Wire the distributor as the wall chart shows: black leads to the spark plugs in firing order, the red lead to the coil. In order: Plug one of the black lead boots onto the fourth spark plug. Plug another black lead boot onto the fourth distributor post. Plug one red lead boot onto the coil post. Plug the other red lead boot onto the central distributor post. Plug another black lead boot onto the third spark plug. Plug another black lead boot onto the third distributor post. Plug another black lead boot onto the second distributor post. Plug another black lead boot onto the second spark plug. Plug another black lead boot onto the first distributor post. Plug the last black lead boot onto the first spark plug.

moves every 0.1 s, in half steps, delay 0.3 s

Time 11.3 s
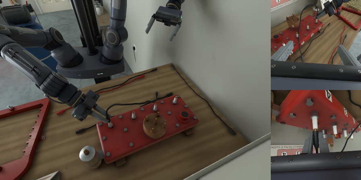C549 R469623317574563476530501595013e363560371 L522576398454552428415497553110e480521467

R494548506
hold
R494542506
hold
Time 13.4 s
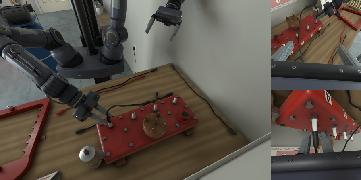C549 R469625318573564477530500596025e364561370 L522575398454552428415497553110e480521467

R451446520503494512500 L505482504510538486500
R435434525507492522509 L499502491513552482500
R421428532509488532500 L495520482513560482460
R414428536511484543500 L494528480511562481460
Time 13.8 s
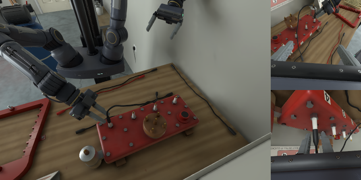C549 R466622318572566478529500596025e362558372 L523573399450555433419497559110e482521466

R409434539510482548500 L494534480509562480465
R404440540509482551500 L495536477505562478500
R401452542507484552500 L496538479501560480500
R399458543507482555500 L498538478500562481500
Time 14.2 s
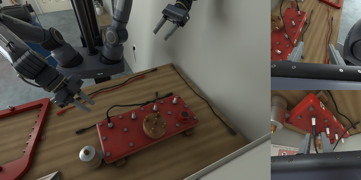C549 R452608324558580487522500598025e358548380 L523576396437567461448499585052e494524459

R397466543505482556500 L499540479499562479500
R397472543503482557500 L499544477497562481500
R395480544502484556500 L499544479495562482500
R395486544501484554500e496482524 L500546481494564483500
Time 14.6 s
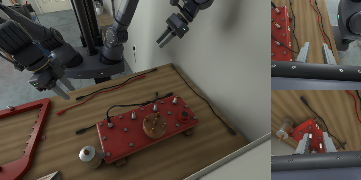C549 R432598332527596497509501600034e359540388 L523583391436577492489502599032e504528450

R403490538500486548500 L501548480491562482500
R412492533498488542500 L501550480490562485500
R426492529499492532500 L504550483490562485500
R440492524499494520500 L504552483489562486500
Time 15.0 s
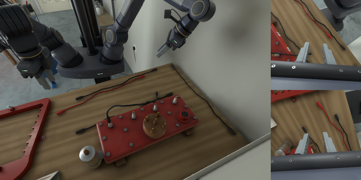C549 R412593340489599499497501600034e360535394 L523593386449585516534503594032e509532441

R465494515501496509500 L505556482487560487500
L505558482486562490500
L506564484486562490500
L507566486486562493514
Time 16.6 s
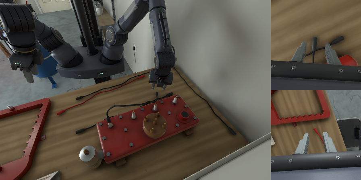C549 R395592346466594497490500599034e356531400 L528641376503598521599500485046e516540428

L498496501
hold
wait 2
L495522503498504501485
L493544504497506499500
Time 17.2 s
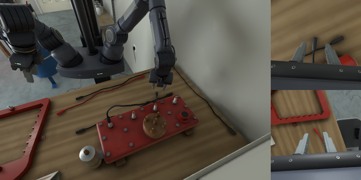C549 R395592346466594497490500599034e356531400 L528641376503598521599500486046e516540428

L496552505499506498500
L496546505500504500500
L498536504
L499522503
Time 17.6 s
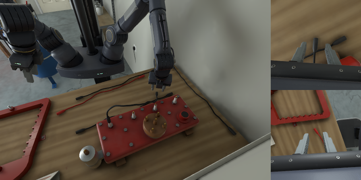C549 R395592346466594497490500599034e356531400 L528645376503598520599500484046e517541427

L499510503
hold
hold
L498498501499500498469
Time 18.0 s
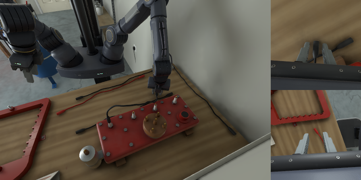C549 R395592346466594497490500599034e356531400 L528653376503598520598500482031e519544424

hold
hold
hold
hold
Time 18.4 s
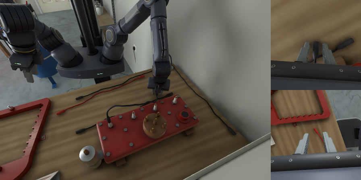C549 R395592346466594497490500599034e356531400 L528654376504598519598500482031e519544424

hold
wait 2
L497478502
L498452501498500501500
L496424493491502504500
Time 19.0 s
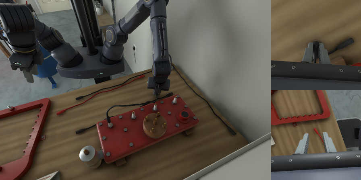C549 R395592346466594497490500599034e356531400 L528654376504598519598500482014e519544424

L493408481482504505500
L485402458473506506500
L478402436464508507500
L475408416456510509500
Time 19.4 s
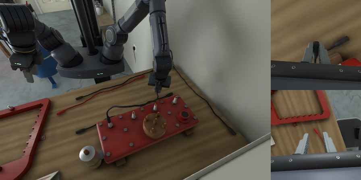C549 R395592346466594497490500599034e356531400 L527645376503599517598500482014e517540428

L472420409455510512500
L472428401455510512500
L474434400455510512500
L477440398454510513500e519514497
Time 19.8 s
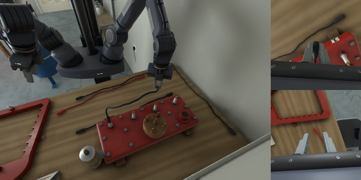C549 R395592346466594497490500599034e356531400 L524626364499600493597500476014e511534438

L478444395452512514500
L480450391451512517500
L481458393453510519500
L485468395455508519500
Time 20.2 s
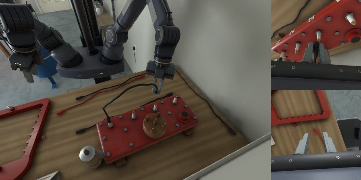C549 R395592346466594497490500599034e356531400 L519612343488592463595500469014e513534438

L485480398459508517500
L485498414468506513500
L485516429478504510500
L489524453487502506500
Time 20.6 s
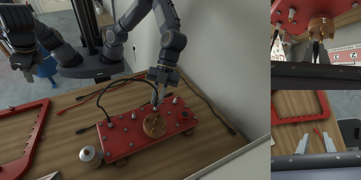C549 R395592346466594497490500599034e356531400 L515604320474573437593500462014e520542433

L489524472
L491514487
hold
L497498502
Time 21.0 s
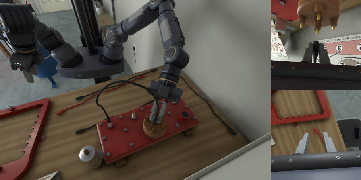C549 R395592346466594497490500599034e356531400 L513606305467559427591500459014e527553425

hold
hold
hold
hold
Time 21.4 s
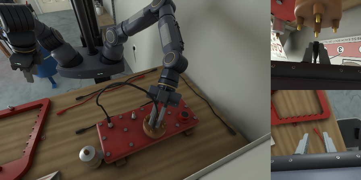C549 R395592346466594497490500599034e356531400 L512608303467559426591500459014e528554423

L498498504
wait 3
L499508503
L502518503502500499500
L500520504
L499512503
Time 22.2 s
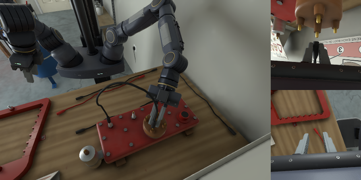C549 R395592346466594497490500599034e356531400 L512608303467559426591500459014e528554423

L498510501
L498514501
L500522504
L500528504
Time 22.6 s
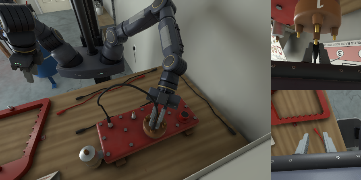C549 R395592346466594497490500599034e356531400 L513612304467559427591500459014e528555423

L500534504
L500542504
L500542504506500498500
L500542504
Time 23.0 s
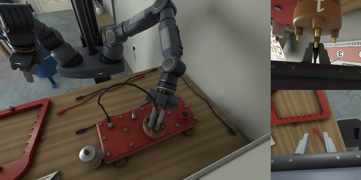C549 R395592347466594497490500599034e356531400 L512613303467558425591499459014e530557422

L500544504
hold
hold
L499522506
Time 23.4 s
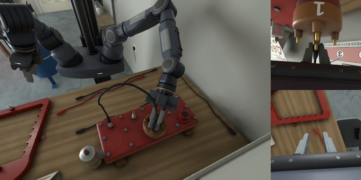C549 R395592347466594497490500599034e356531400 L512614303467556424591499459014e531558422

L496504505
L496500505
L496498505
hold
hold
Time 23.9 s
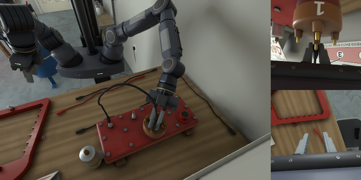C549 R395592346466594497490500599034e356532400 L512614303467558425591499459014e530557422

L496496505
L496494505
hold
hold
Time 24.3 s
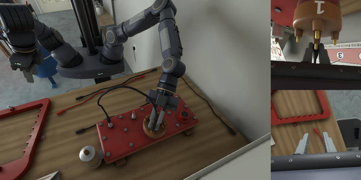C549 R395592346466594497490500599034e356531400 L512614303467559426591500459014e529556422

hold
L498496504500500500511
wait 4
L497500502
R498500501498500501497 L498498504
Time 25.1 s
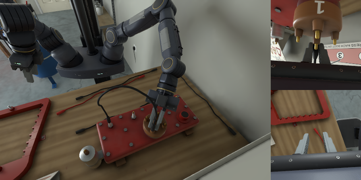C549 R395592346466594497490500599034e356531400 L512614303468560427591500459018e529556422

R501498502498494504500 L503486515502500499500
R504502502498486508500 L508468531505500497500
R504538502496476517500 L507450552513500494500
R503582501495468522500 L504442569522502490509
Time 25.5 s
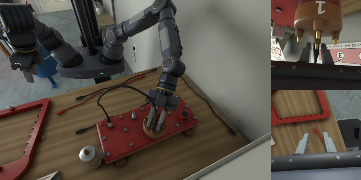C549 R395592346466594497490500599034e356531400 L512614304467560427591500459025e529556422

R501610502495462525500 L497438585535502485500
R501616502492460524500 L493442593544502479500
R503616501490460521500 L490448599548502479500
R504614500490462518500 L489456602550502478500
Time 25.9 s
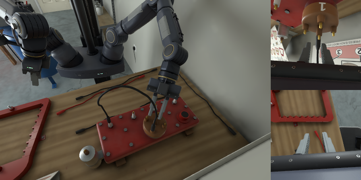C549 R396599346458590489475500597031e359532398 L514605313470567432591500459025e524547429

R503604501491470515500e532534458 L488464603551502476500
R500594500492476510500 L486470604552502474500
R496578498494486506500 L487478606552502474500
R493560497497492502500 L488484607550502475500
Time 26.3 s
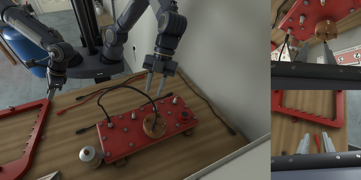C549 R397623346449581470449500586031e365536392 L512595332480588458591500458034e512535435

R496534500 L489490609551502476500
R496510500 L490496606550502478500
L491498601545502478500
R498498501 L493500590539502480500
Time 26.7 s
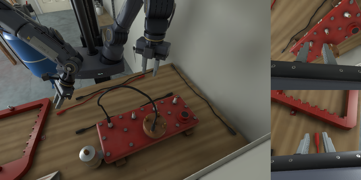C549 R397641345449576461439500579031e371543384 L510590354497600491590499457034e506531437

L495498574529502486500
L495496563518502491500
L495496537509500496500
L497498514
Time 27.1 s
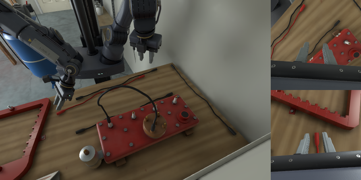C549 R396642345449577461439500579031e371543384 L509590373511597522590499456034e503529439

hold
hold
R494522499
R491546497
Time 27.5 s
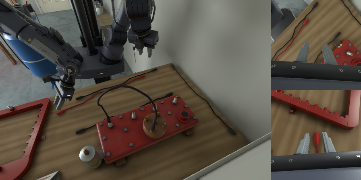C549 R396642345449577461439500579031e371543384 L508589382515594530590500455034e502528442

R488558496502498499500
R490550495
R492536498
R494524499
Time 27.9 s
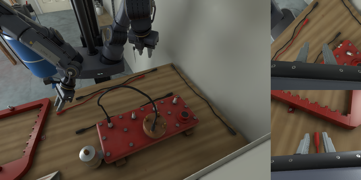C549 R396646345449577461439500579031e372546382 L508590381515594530590500455034e502528442

R496512500
R498504501
R498504501500500500469
hold
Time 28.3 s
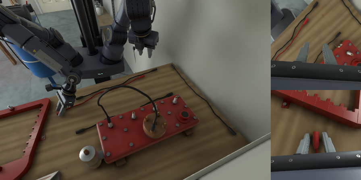C549 R394655344450577461438500579031e374550378 L508590381515594530590500455034e502528442

hold
hold
hold
hold
hold
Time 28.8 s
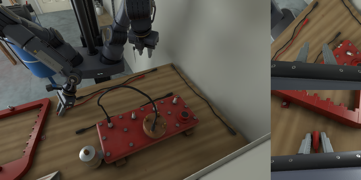C549 R394655344450577460438500578017e374550378 L508590381515594530590500455034e502528442

hold
R497484502
R498460501501502497500
R504432495505506490500
R511416488511512481500e446464530
R525412472518520469500e440476522
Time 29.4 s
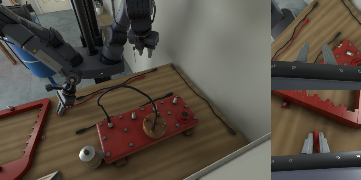C549 R394653344450577461438500579014e374550379 L508590381515594531590500455034e502528442

R538418456521524463500
R551430446521526458500
R559436441519528455500
R561446439516528454500
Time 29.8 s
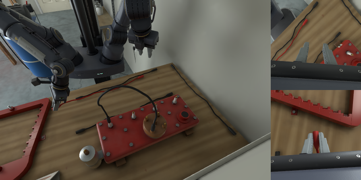C549 R398637340459587473447501585014e364543384 L508589381515594530590500455034e502528442

R561450439514530455500
R563456438511530455500
R563458436510530453500
R563462436507530452500
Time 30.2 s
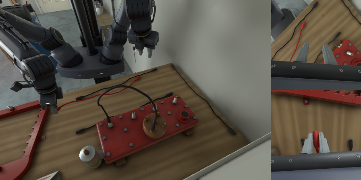C549 R410624327485599491465503594014e360546382 L508590381515594530590500455034e502528442

R565462435506530451500
R565466435504530450500
R565468435501530450500
R565472435498532449500
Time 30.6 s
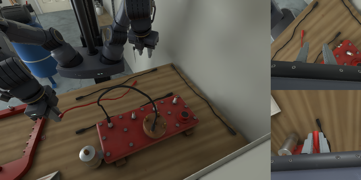C549 R424616314517599499487504599014e362554375 L508590381515594530590500455034e502528442

R563474436496530450500
R563482438496528453500
R559490443495524456500
R554502451495520463500
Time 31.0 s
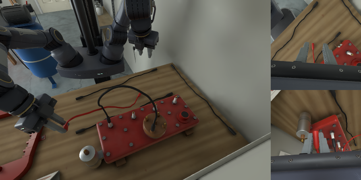C549 R437610300549587493510503599014e364562370 L508590381515594530590500455034e502528442

R546510461493514471500
R534518476494508483500
R524520489497504492500
R512514497
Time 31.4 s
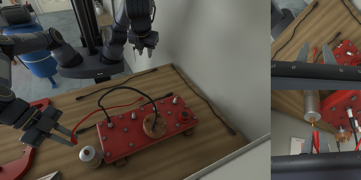C549 R449609289570569481526500596014e364570366 L508590381515594530590500455034e502528442

hold
hold
hold
hold
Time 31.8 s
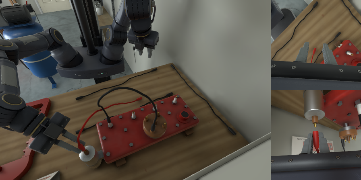C549 R454613286573565478529500596014e366574364 L508590381515594530590500455034e502528442

hold
R499508503
R500516504501500502500
R499518506e500512496
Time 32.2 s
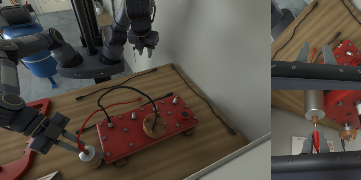C549 R454613286573565478529500596014e367575364 L508590381515594530590500455034e502528442

R499512503e498514497
R498512501
R499512503
R497520502
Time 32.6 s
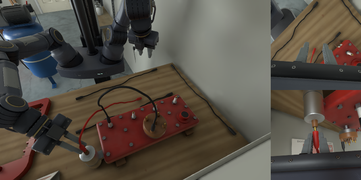C549 R454616286572566478529500596014e367575363 L508590381515594530590500455034e502528442

R497528502
R497534502
R497542502
R497542502
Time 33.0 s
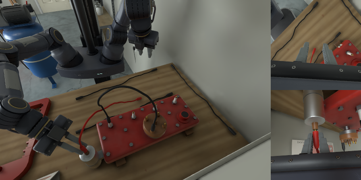C549 R454617286573565478529500596014e365577363 L508590382515594530590500455034e502528442

R497542502
hold
R497544502
hold
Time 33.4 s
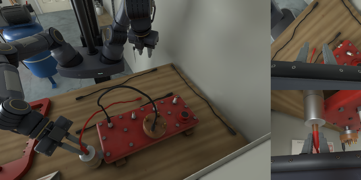C549 R454619286574563477529501596014e364578362 L508590382515594530590500455034e502528442

hold
R497528502
R497516502
R498506504
R498498504
R497496502
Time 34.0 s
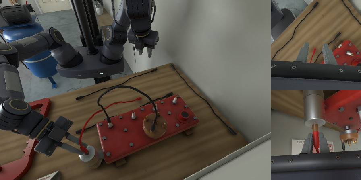C549 R454619286575563477529500596014e364579362 L508590382515594530590500455034e502528441

hold
hold
hold
hold
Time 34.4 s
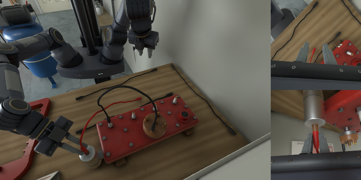C549 R454619286573565478529500596014e366578363 L508590381515594531590500455034e502528442

R497498502500502500511
hold
hold
hold
hold
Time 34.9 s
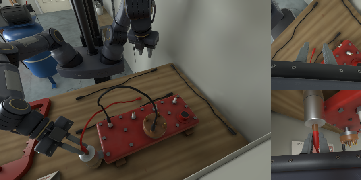C549 R454619286572566478529500596014e366577363 L508590381515594530590500455034e502528442

hold
R498498504 L498498501500502500497e508504497
R488486508499498503500 L493496493500506500500
R475470513500498504500 L488502481500510500500
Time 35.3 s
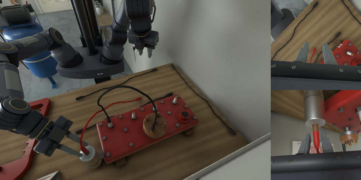C549 R454619286572566478530500596025e366577363 L508590381515594530590500455034e502528442

R461452525502494511500 L482540471502518499500
R452444536505492518509 L481584467502526496500
R445438547507486529500 L480612465502530496500
R441440559509482540500 L480618465501530497515
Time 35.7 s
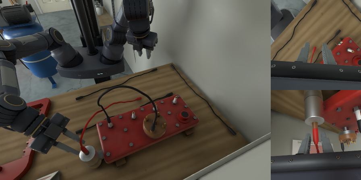C549 R451615288571567479528500596025e364575364 L507590378517594530587500451031e503528440

R439444568509480547500 L480622465502528499500
R441454571507480548500 L483618470502524499500
R440462574505480549500 L488608477500518500500e517544437
R439468575506480551500 L491596487499514498500e517540449
